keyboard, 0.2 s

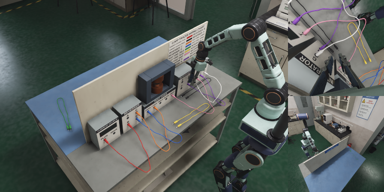R 329 1122 1283, -18 98 -7, 34 0 -94, 25. Base. Camera 2096, 0 70 71, 100 0 0

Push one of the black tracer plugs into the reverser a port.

> a5 f9 s7 i1 q11 l2
